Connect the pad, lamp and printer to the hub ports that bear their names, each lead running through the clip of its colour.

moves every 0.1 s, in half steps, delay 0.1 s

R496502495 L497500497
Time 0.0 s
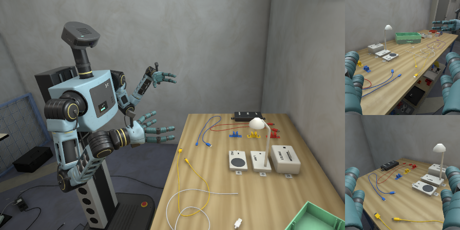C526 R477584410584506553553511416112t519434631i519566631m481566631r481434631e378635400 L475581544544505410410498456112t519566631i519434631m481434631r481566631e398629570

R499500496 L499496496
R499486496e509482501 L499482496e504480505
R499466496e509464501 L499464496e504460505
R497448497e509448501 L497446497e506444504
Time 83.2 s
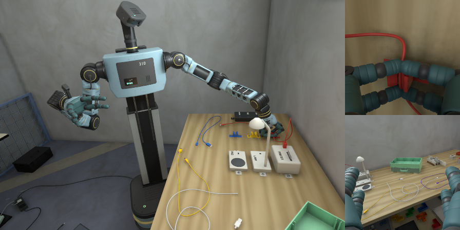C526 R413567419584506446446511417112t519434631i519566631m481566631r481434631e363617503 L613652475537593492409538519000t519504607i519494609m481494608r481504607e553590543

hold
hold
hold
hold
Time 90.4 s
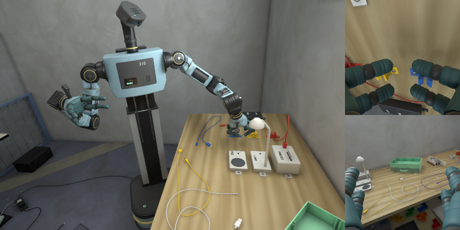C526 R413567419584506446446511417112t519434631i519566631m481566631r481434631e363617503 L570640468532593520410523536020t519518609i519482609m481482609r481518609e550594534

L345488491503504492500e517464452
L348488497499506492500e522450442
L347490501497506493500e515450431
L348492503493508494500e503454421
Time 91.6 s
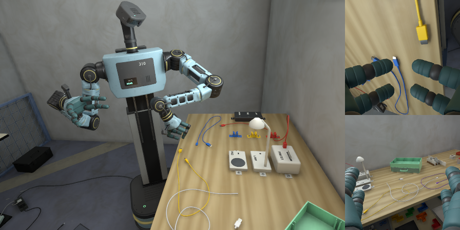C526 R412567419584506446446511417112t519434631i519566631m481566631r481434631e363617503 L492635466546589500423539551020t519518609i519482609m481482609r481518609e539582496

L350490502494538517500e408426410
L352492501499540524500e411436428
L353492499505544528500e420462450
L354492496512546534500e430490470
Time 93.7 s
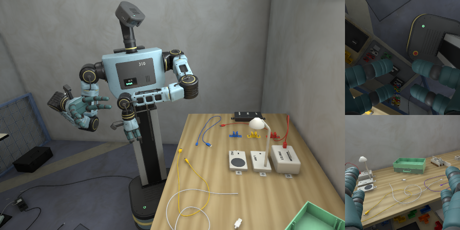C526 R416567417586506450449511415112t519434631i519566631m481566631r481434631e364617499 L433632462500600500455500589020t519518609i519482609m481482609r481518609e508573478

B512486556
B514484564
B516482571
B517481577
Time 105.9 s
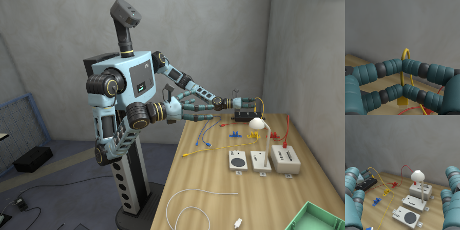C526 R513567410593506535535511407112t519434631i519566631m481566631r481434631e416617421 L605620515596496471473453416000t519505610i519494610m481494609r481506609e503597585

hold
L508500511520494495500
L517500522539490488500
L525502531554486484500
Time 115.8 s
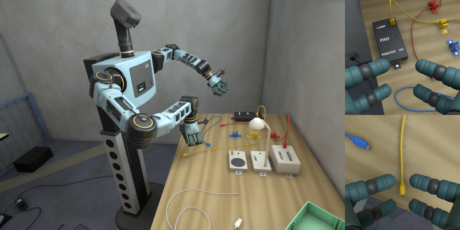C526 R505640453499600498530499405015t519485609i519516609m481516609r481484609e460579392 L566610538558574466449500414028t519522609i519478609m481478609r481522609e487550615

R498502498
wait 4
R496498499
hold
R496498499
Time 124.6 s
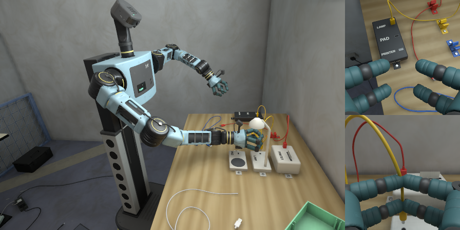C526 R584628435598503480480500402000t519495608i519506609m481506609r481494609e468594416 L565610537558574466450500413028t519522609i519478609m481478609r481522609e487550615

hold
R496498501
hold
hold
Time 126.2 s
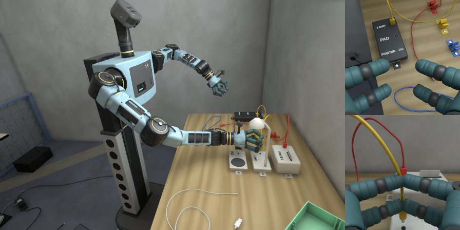C526 R584629435598503480480500402000t519495609i519506609m481506609r481494609e468594416 L565610537558574466450500413028t519522609i519478609m481478609r481522609e487550615

R496508499
R496508499502500500500
R496510499
R494510499
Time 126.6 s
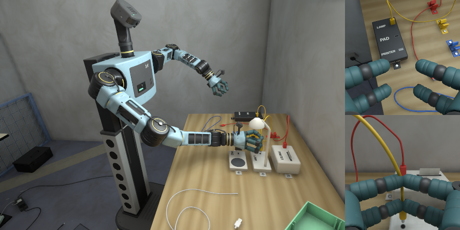C526 R584630435598503480480500402000t519495609i519506609m481506609r481494609e468595417 L565610537558574466450500413028t519522609i519478609m481478609r481522609e487550615

R494512499
R496512499
R498512498
R498512498
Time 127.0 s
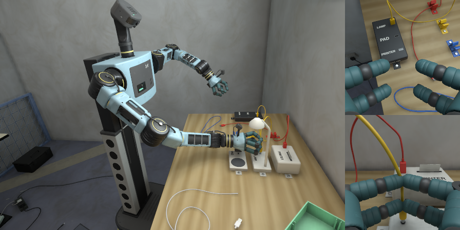C526 R584632435598503480480500402000t519495609i519506609m481506609r481494609e468595418 L565610537558574466450500413028t519522609i519478609m481478609r481522609e487550615

R498514498t500506496i500491493m500491493r500509493
R498516498t500507494i500489491m500489491r500511491
R498518498t500508493i500487489m500487489r500513489
R498520498t500509493i500486488m500486488r500514488
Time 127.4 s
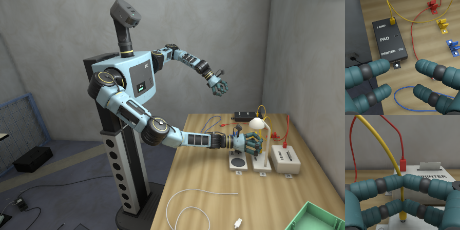C526 R584634435598503480480500402000t519495609i519506609m481506609r481494609e468596419 L565610538558574466450500413028t519522609i519478609m481478609r481522609e487550614

R498518498t500510491i500485486m500485486r500516486
R498518498t500511490i500483484m500483484r500517484
hold
R502500498
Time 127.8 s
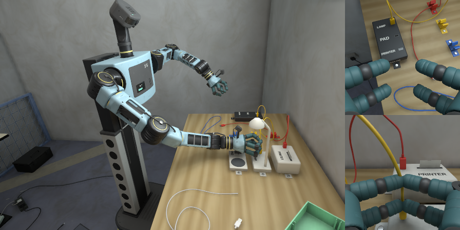C526 R584635435598503480480500402000t519495608i519506609m481506609r481494609e469596421 L565610538558574466450500414028t519522609i519478609m481478609r481522609e488550614

Ri500484485
hold
hold
hold
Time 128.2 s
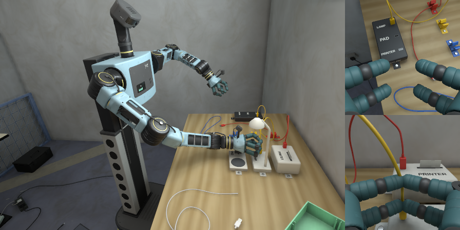C526 R584635435598504480480500402000t519495608i519506608m481506609r481494609e468596420 L565611537558574466450500414028t519522609i519478609m481478609r481522609e487550614

hold
R498500498t500509492i500485487m500485486r500515486
R498498498t500501496i500495493m500494492r500506492
Rt500491500i500507499m500507498r500493498
Rt500489501i500513501m500513500r500487500
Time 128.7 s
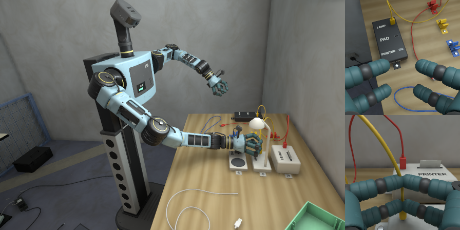C526 R584635435598504480480500402000t519495608i519506608m481506609r481494609e468596420 L565610538558574466450500413028t519522609i519478609m481478609r481522609e487550614

Rt500486502i500514502m500514502r500486502
Rm500512502
Rt500496500i500504500m500505501r500496501
Rm500501500
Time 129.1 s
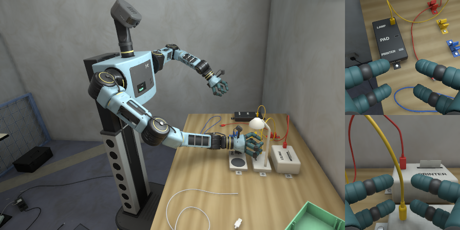C526 R584635435598504480480500402019t519483609i519517609m481517609r481483609e468596419 L565610538558574466450500413028t519522609i519478609m481478609r481522609e487550615

Rt500501500
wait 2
R492496501t500503500i500497500m500497500r500503500
R484494502t500501499i500498499m500498499r500503499
R470484504t500505497i500493496m500493496r500507496
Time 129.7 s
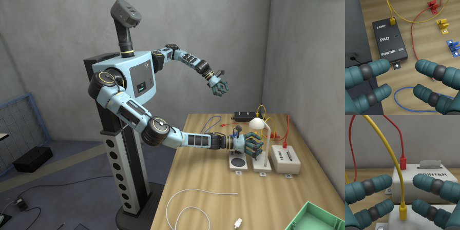C526 R584635435598503480480500402022t519481609i519519609m481519609r481481609e468596419 L565610537558574466450500413028t519522609i519478609m481478609r481522609e487550615

R456474504500498500500t500501499i500498499m500498499r500502499
R439464497498492498500t500504498i500494497m500494497r500506497
R425456484495484495500t500500501i500500501m500500501r500500501
R410454462493472495500t500502500i500496499m500496499r500504499
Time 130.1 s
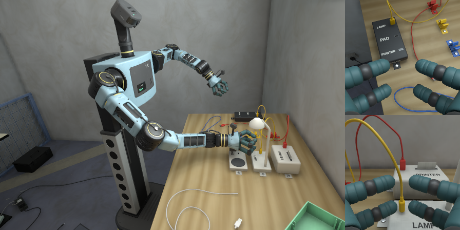C526 R576630436598503482482500402013t519485607i519514606m481514607r481486607e463596412 L565610538558574466450500414028t519522609i519478609m481478609r481522609e487550615

R397454442494462499500t500499503i500503503m500502503r500497503
R390458423499456510500t500499502r500497502
R387462413505452523500m500503502
R390464409513454536500
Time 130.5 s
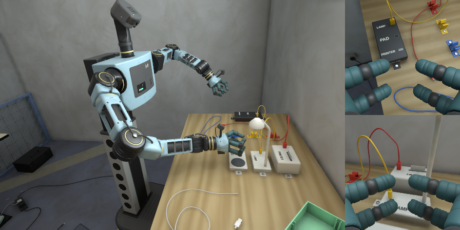C526 R560623427600505502502498400014t519485609i519515609m481515609r481485609e449590391 L565610537558574466450500414028t519522609i519478609m481478609r481522609e487550615

R396466410517458550500
R403468413519464560500
R410468420519470564500
R417468429517478562500
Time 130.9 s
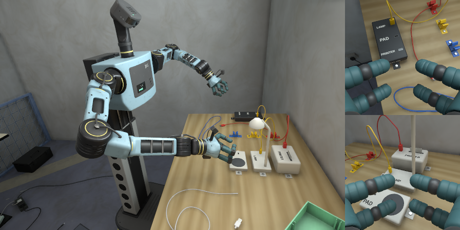C526 R545619414593527524522508403016t519484609i519516609m481516609r481484609e429572375 L565610537558574466450500414028t519522609i519478609m481478609r481522609e487550615

R424470434514484559500e466384487
R424472434510492559500e461416495
R417476431505502562500e447450499
R411478432494512559500e442472502
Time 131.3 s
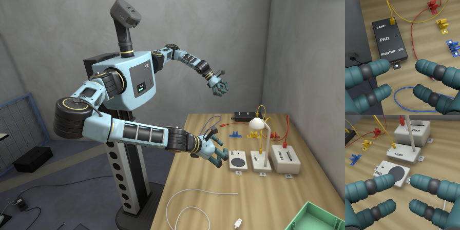C526 R530614402574556538527527407016t519484609i519516609m481516609r481484609e421552372 L565610537558574466450500414028t519522609i519478609m481478609r481522609e487550615

R410480438483524549500e432496504
R418484451473530534500e430510508
R430486464466536517500e429520510
R444488476462536503500
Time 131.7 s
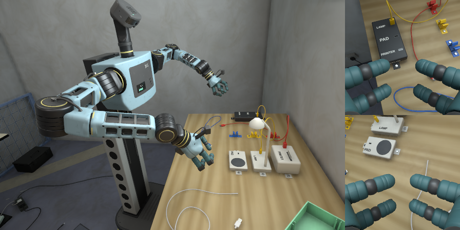C526 R515612393560576523508523403016t519484609i519516609m481516609r481484609e410550372 L565610537558574466450500414028t519522609i519478609m481478609r481522609e487550615

R458492486465534493500
R469494492470526490500
R479496497478518489500
R488496498485512492500
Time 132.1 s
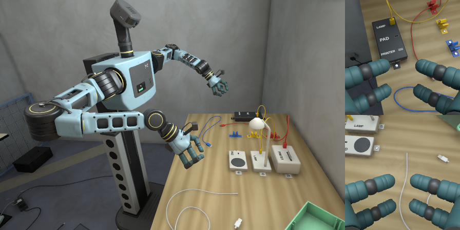C526 R508610390565576498491505401016t519484609i519516609m481516609r481484609e400553375 L565610537558574466450500414028t519522609i519478609m481478609r481522609e487550614

hold
hold
hold
hold
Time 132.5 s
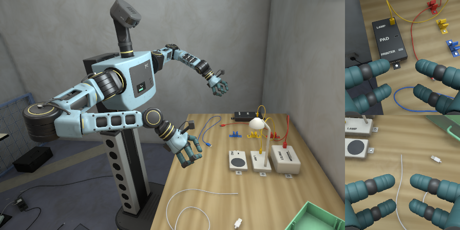C526 R508610389566574491487500401016t519484609i519516609m481516609r481484609e398554375 L565610537558574466450500413028t519522609i519478609m481478609r481522609e487550614

B500500496
B500502484
B499504466
B499506449
B499507439
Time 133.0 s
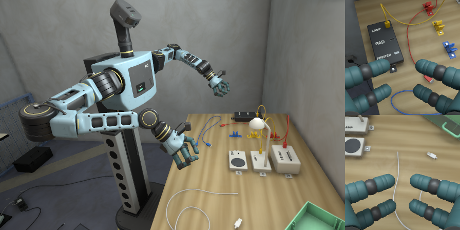C526 R503610387566574488483500402016t519484609i519516609m481516609r481484609e393554377 L567610532556574464446500416028t519522609i519478609m481478609r481522609e492550612

B499507435
B499507438
B499506448
B499504464
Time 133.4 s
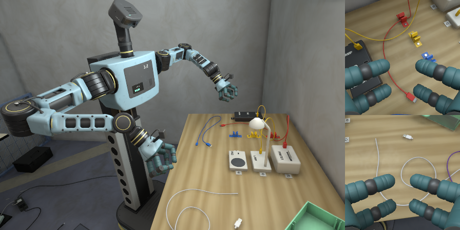C526 R482610378563574477465500406016t519484609i519516609m481516609r481484609e372554388 L571610509549574454432500427028t519522609i519478609m481478609r481522609e512550602

R499498503 B500502483
hold
hold
hold
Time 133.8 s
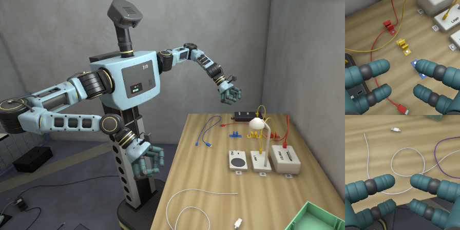C526 R474610375561574473459500409016t519484609i519516609m481516609r481484609e365554393 L571610500546574451427500431028t519522609i519478609m481478609r481522609e519550597

hold
hold
L498500501504504498500t500499499i500502499m500502499r500498499
L500500500508510494500t500495497i500508496m500508496r500492496
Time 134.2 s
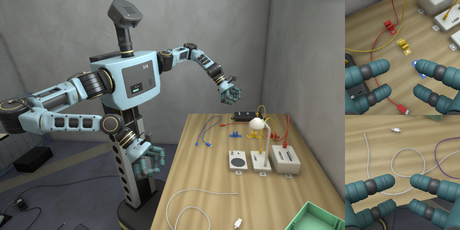C526 R474610375561574473459500409016t519484609i519516609m481516609r481484609e365554393 L571610501546574451427500431028t519522609i519478609m481478609r481522609e518550597

L502502499517520490500t500498499i500503499m500503499r500497499
L502504499526528484500t500494497i500509496m500509496r500492496
L504506498536536479500t500499501i500501501m500501501r500499501
L504508498542542476500t500496498i500507497m500507497r500493497
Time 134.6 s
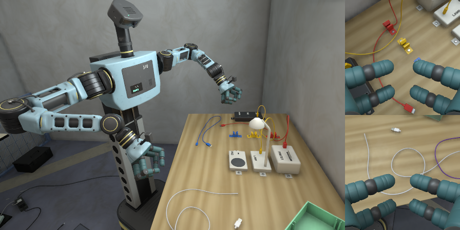C526 R474610375561574473459500409016t519484609i519516609m481516609r481484609e365554393 L572611500545575452423506437020t519519607i519483607m481483607r481517607e520551596

L508510494548546476500t500500501i500500501m500500501r500500501
L512514492551548477500t500501502i500497503m500497503r500503503
L519518489554546479500
L525524486555542481500
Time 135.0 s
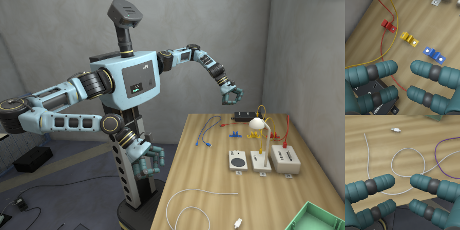C526 R474610375561574473459500409016t519484609i519516609m481516609r481484609e365554393 L573612500545580460413530462013t519516607i519487606m481487606r481513606e524552592

L538532478558536487500i500498501m500498501
L552540469560530492500
L569550458561522498500
L579560446556514507500e570536356
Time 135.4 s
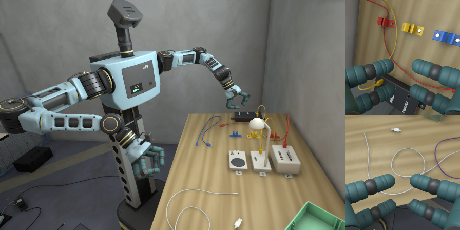C526 R474610375561574473459500409016t519484609i519516609m481516609r481484609e365554393 L579618497545587479411546500019t519518609i519483609m481483609r481517609e534558581

L586566434543506513500
L590570428529502520500
L579570428510502522500
L567570434495506522500
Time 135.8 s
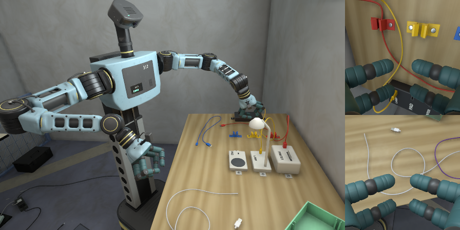C526 R474610375561574473459500409016t519484609i519516609m481516609r481484609e365555393 L593629487538592502409537518019t519518609i519482609m481483609r481517609e544564557

L545566450486506517500
L531560468483506512500
L517546484487504506500
L508532494
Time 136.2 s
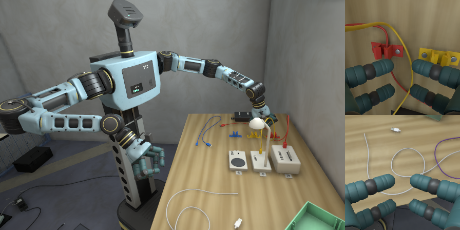C526 R474610375561574473459500409016t519484609i519516609m481516609r481484609e365555393 L602641477526597498406526520019t519518609i519482609m481483609r481517609e545570540

L502516499
hold
L499502503
hold
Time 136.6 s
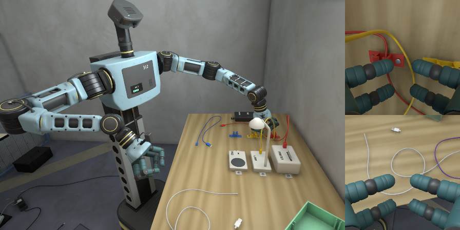C526 R474610375561574473459500409016t519484609i519516609m481516609r481484609e365555393 L603645476525597495406526521019t519518609i519482609m481483609r481517609e544572538

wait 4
L499498503
L500498504
hold
hold
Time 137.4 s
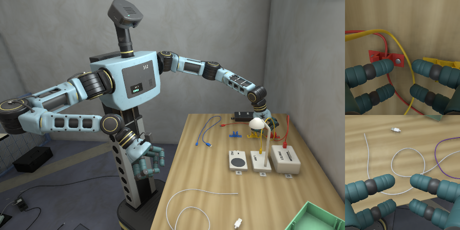C526 R474610375561574473459500409016t519484609i519516609m481516609r481484609e365555393 L603645476525597494406526520019t519518609i519482609m481483609r481517609e544572539

hold
L498500510t500495500i500504500m500504500r500496500
L498502521501500502500t500497498i500505497m500505497r500495497
L498504538502498504500t500496500i500504500m500504500r500496500
L497506550501498506500t500496498i500506497m500506497r500494497
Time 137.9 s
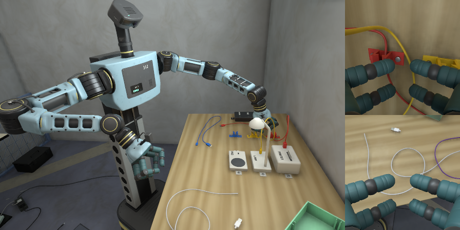C526 R474610375561574473459500409016t519484609i519516609m481516609r481484609e365555393 L603645477525597495406526520016t519516609i519484609m481484609r481516609e544572540

L497506550t500500501i500499501m500499501r500501501
L497504541t500497499i500505498m500505498r500495498
L498502525501500502500t500501501i500499501m500499501r500501501
Li500499501m500499501r500501501
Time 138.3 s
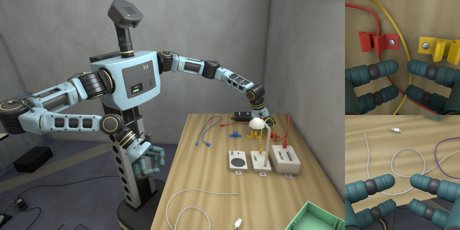C526 R474610375561574473459500409016t519484609i519516609m481516609r481484609e365555393 L603647485523597495405523519009t519513608i519488608m481488608r481512608e544572546

hold
hold
Lr500501501
hold
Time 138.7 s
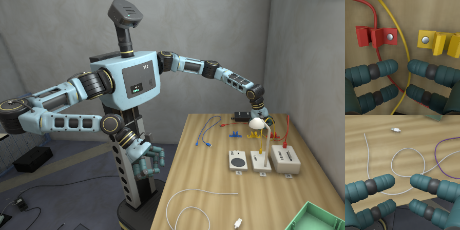C526 R474610375561574473459500409016t519484609i519516609m481516609r481484609e365555393 L603647487522597496405523520010t519513609i519487609m481487609r481513609e544572546

L496502502500498500500t500499500i500501500m500501500r500499500
L493508503500496500500t500497498i500504497m500504497r500495497
L493512503500494500500t500499499i500502499m500502499r500498499
Lt500497498i500505497m500505497r500495497
Lt500500501i500500501m500500501r500500501
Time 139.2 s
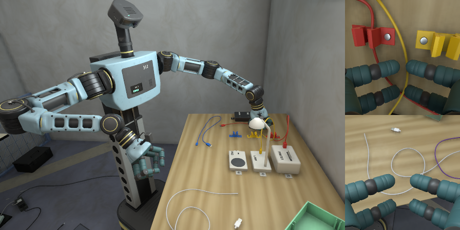C526 R474610375561574473459500409016t519484609i519516609m481516609r481484609e365555393 L602648487522597496404523518006t519511608i519489607m481489607r481510607e544572546

Lt500498499i500503499m500503499r500497498
Lt500501501i500498502m500498502r500502502
Lt500501501m500498502
Li500498502
L499502503t500500501
L499506503
L498514501
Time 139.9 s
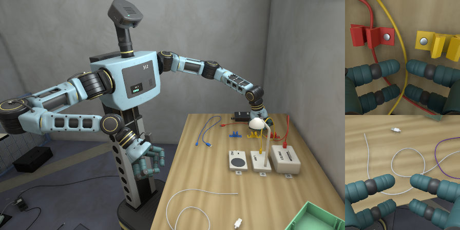C526 R474610375561574473459500409016t519484609i519516609m481516609r481484609e365555393 L602649487522597496404523517006t519511609i519489609m481489609r481511609e544572546

L498520501
L496524502
L497524503
L499520503
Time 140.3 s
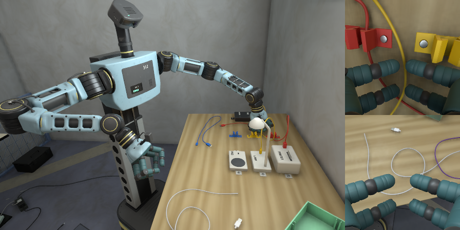C526 R474610375561574473459500409016t519484609i519516609m481516609r481484609e365555393 L602652487522597496404522517006t519511609i519489609m481489609r481511609e543574545

L498514501
hold
L498502501
hold
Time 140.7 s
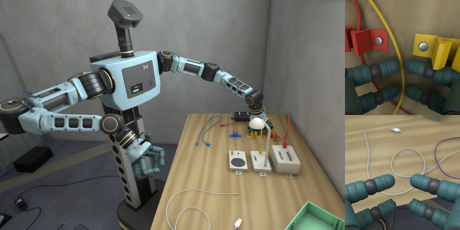C526 R474610375561574473459500409016t519484609i519516609m481516609r481484609e365555393 L602654487522597496404523517005t519511609i519489609m481489609r481511609e543575544

Lt500501501r500501501
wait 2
L498504501t500496501i500505500m500505500r500496501
L498506501
Lt500495500
Lt500495500i500505500m500505500r500496500
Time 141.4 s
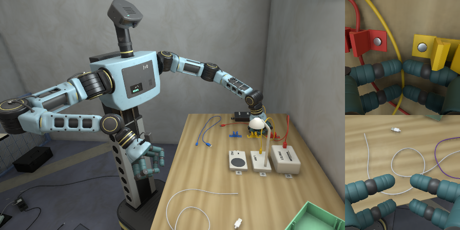C526 R474610375561574473459500409016t519484609i519516609m481516609r481484609e365555393 L602655487522597496404523517000t519507609i519492609m481492609r481507608e543575544

Li500505500m500505500r500496501
Lt500495501m500505500r500496501
Lt500495500i500506499m500506499r500495500
Lr500494499
Lt500498498i500503498m500503497r500498499
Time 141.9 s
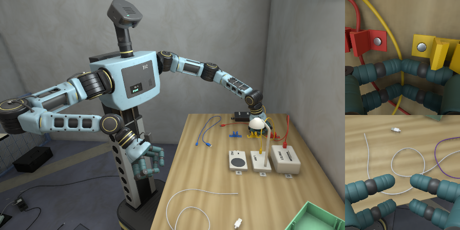C526 R474610375561574473459500409016t519484609i519516609m481516609r481484609e365555393 L602654487522597496404523517000t519504611i519493611m481494611r481506610e543575544

Lt500493494i500510492m500510491r500491493
Lt500489490i500516486m500517485r500485487
Lt500486487i500520481m500520480r500482482
hold
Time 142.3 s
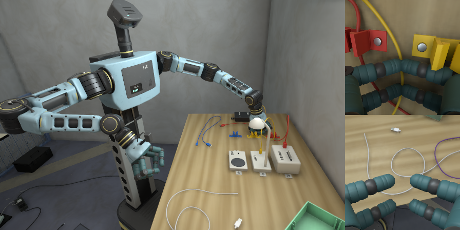C526 R474610375561574473459500409016t519484609i519516609m481516609r481484609e365554393 L602654487522597496404523517000t519504610i519493610m481494611r481505610e543575544

Lt500487488
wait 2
L499502503
L499498503e503492497
L499488503
L496478502
L491466500
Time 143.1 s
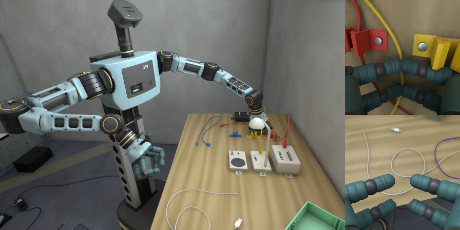C526 R474610375561574473459500409016t519484609i519516609m481516609r481484609e365554393 L602654487522597496404523517000t519504610i519493610m481494611r481505609e543574544

L484462499t500489491i500516486m500517485r500485487
L482464499t500492494i500512491m500513490r500489492
L484472499i500511492m500511491r500491493
L491482500
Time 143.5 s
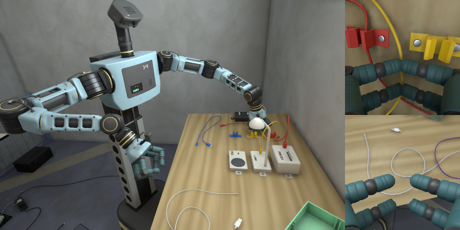C526 R474610375561574473459500409016t519484609i519516609m481516609r481484609e365554393 L600648487523597496404523517000t519504610i519493610m481494611r481505610e544572547

hold
Lr500490492
hold
hold
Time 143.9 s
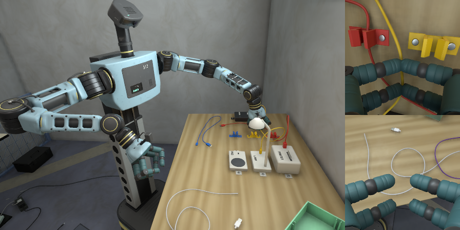C526 R474610375561574473459500409016t519484609i519516609m481516609r481484609e365554393 L599647486522597496404523517000t519504610i519493611m481494611r481505610e544571548

hold
L496498502498500501500
L498492501496502502500
L498484501492506502500
L495474498484510499500
L488466497479512492500
